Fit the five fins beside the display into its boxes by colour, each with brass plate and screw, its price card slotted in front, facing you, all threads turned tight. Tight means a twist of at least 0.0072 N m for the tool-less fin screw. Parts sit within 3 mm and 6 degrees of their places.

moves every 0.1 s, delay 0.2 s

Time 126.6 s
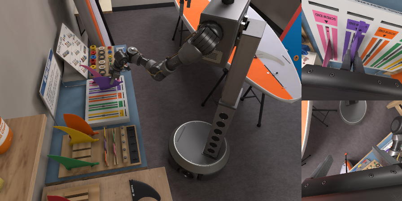C547 R550651577500600500454500411110e578568635 L427755532458590493516500401008e512711508

L500504500
L501505500500500499500
L501505500501500499500
L501504500501500498500
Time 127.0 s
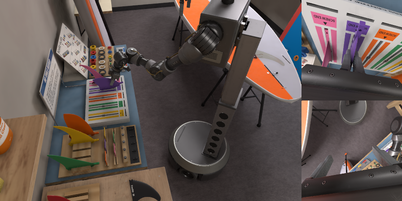C547 R550651577500600500454500411110e578568635 L427757532460591493516500401008e512710509

L500503500
hold
hold
hold
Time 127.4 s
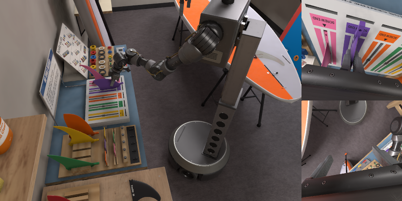C547 R550651577500600500454500411110e578568635 L427759532462592494516500401008e512710509

L499499500500500499500
L497498500500500497500
L493499499500500499500
L489500498500500502500
L486502498500500504500
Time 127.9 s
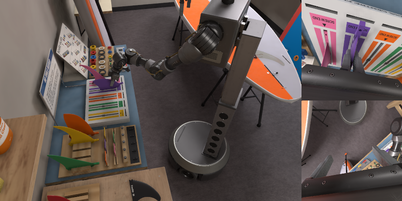C547 R550651577500600500454500411110e578568635 L427759532464593494516500401008e511709510

L484502497499500506500
L482504497499500508500
L482505497499500510500
L483505498499500510500
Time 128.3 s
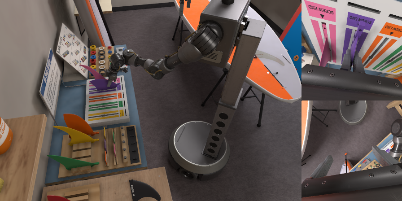C547 R550651577500600500454500411110e578568635 L421759531459591493516500401008e510708510

L486506498498500510500
L491506499498500510500
L495506500499500509500
L498504500499500506500
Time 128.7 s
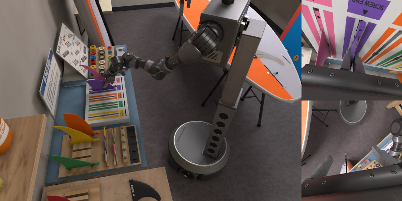C547 R550651577500600500454500411110e578568635 L414761529448585491516500401008e511709510

L500503501
L500501501500500501500
hold
hold
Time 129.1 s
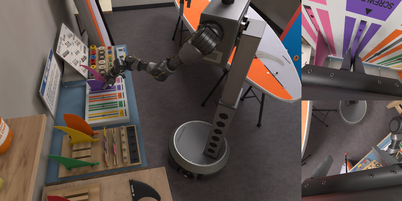C547 R550651577500600500454500411110e578568635 L413763529440579490516500401008e514712509

L500501501500500500518
hold
hold
hold
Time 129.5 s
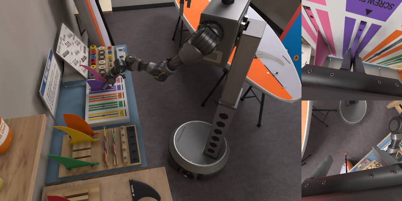C547 R550651577500600500454500411110e578568635 L413763529439579490516499401016e514712509

hold
hold
hold
hold
L500500499
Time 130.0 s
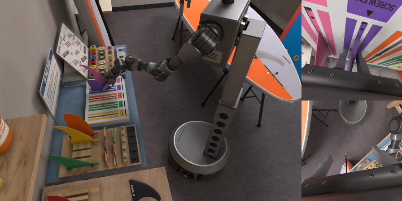C547 R550651577500600500454500411110e578568635 L413764530439579490516500401026e514712509

hold
L500500499
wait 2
L507491501
L514480502
L523468503
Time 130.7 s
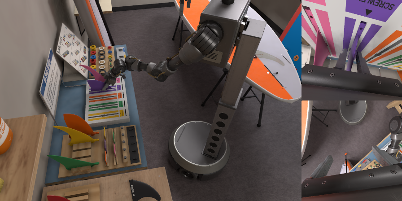C547 R550651577500600500454500411110e578568635 L413764529439579490516500401026e514712509

L528461499500500501500
L523464486499500503500
L513473469499500506500
L503481453498499507500
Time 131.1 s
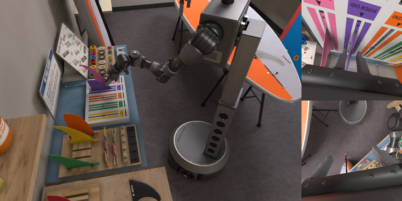C547 R550651577500600500454500411110e578568635 L421752530439579490516500401026e519715508

L497486443498499508500
L494490440498500506500
L495494440499500504500
L495497440
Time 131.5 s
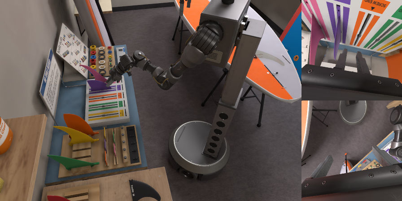C547 R550651577500600500454500411110e578568635 L424743514432573489516500401026e522721496

L495500441
L494502440500500501500
L494502441
L494502441
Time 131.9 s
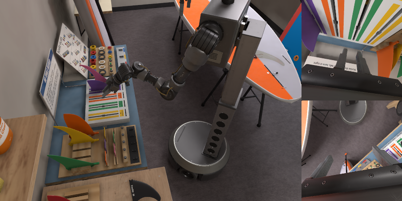C547 R550651577500600500454500411110e578568635 L422742489430570488516500401026e526726481

L494503441
L494507443
L493510444
L492513448
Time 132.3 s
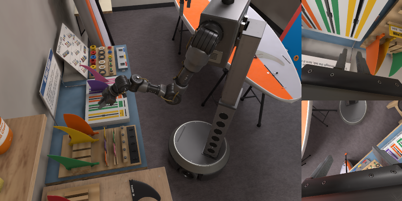C547 R550651577500600500454500411110e578568635 L419743465429570488516500401026e530728476

L492513453
L494511466
L496507478
L499502490
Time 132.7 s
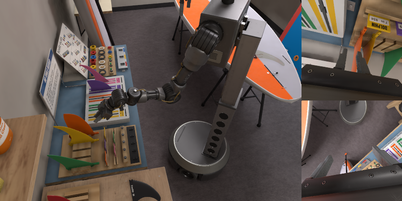C547 R550651577500600500454500411110e578568635 L415748444429570488516500401026e526726476

L500500496
hold
hold
hold
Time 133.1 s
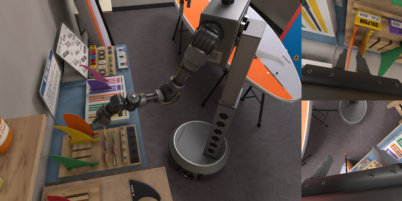C547 R550651577500600500454500411110e578568635 L414750438429570488516500401026e524725474

L495505499
L488510498
L480518497
L475523496
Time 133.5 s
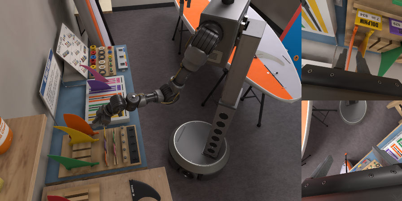C547 R550651577500600500454500411110e578568635 L414750438429570488516500401026e523725474

L474524495
L477522495
L483515497
L490509498
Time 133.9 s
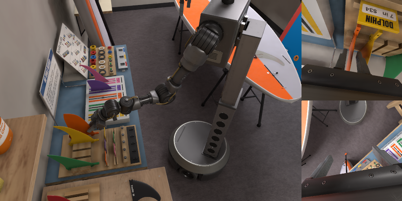C547 R550651577500600500454500411110e578568635 L404759436429570488516500401026e516722470

L495504500
hold
hold
hold
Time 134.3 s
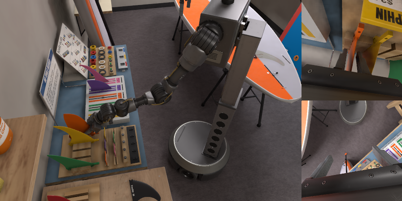C547 R550651577500600500454500411110e578568635 L399764435429570488516500401026e511719468

L501500500500500500474
hold
hold
hold
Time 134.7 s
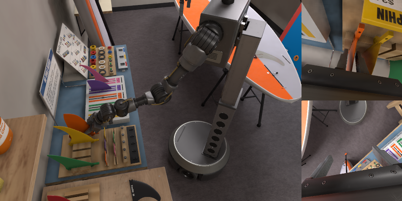C547 R550651577500600500454500411110e578568635 L399764435429570488516500401015e511719468

hold
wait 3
L500489500
L500477500
L504464500
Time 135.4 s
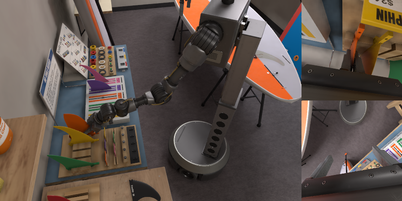C547 R550651577500600500454500411110e578568635 L399764435429570488516500401008e511719468

L512460501e507504509
L528470504
L544484508
L554494510
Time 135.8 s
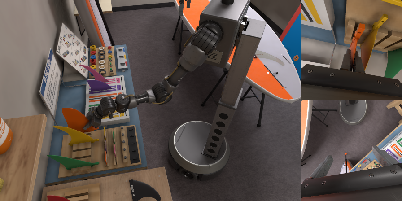C547 R550651577500600500454500411110e578568635 L402750435429570488516500401008e513720470

L557497510
L557499513
L554499518
L541499530500500499500
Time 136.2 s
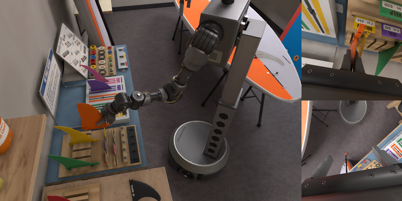C547 R550651577500600500454500411110e578568635 L424747439429570488516500401008e528727477

L525499543
L508500553500500498500
L497501557500500498500e502502480
L492502558500500497500e485499486
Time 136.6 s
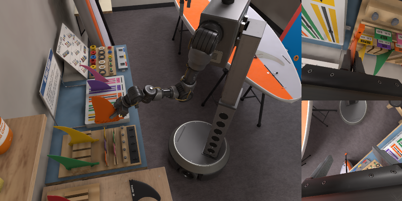C547 R550651577500600500454500411110e578568635 L438747453430570488517500401008e546731483

L491502558501500497500e475496499
L491500559502500497500
L492500559504500496500
L493499558508500493500
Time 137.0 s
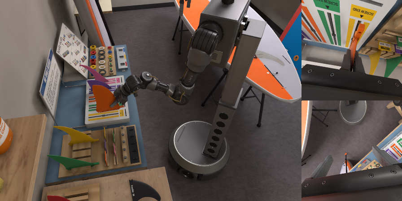C547 R550651577500600500454500411110e578568635 L435748476432573489516500401008e542731478

L494499554511500490500
L495499549513501489500
L496501541513502490500
L498504527510501493500
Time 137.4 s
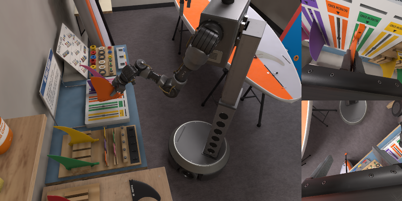C547 R550651577500600500454500411110e578568635 L433747499441580498517509402008e530726488

L500507514506501497500
L501505505
hold
L501499500500500500500
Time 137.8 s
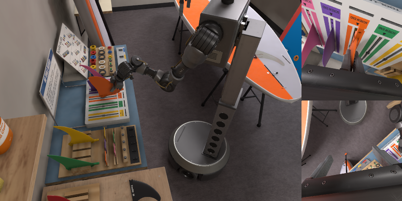C547 R550651577500600500454500411110e578568635 L432750509448585509516520403008e525722497

hold
hold
hold
hold
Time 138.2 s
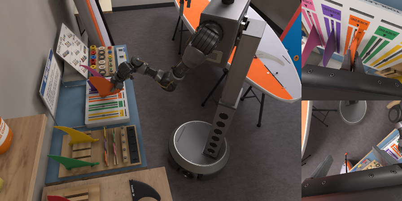C547 R550651577500600500454500411110e578568635 L432750509448585509516520403008e526722498

hold
hold
L500502500500500501500
L501504501
